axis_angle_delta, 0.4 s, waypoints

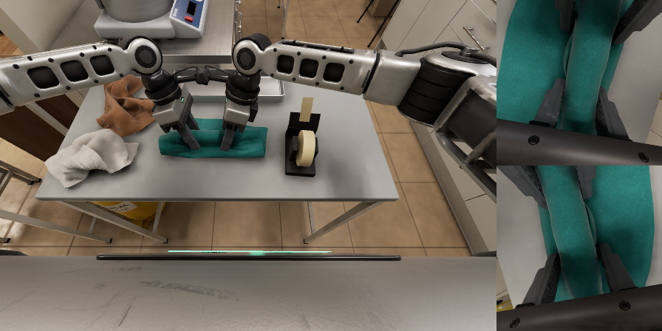R 408 56 824, -23 31 -92, 97 0 -24, 46. L 408 133 822, -23 -30 -92, -97 0 24, 35. Base. Head 0 62. Camera 104 0 1252, 47 0 -88, 0 -100 0

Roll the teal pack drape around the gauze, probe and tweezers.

right position: 0.1 -0.1 0.3
left position: 0.0 0.0 0.0; gripper: 3.3
base: 0.0 0.0 0.0
head: 0.1 -0.1
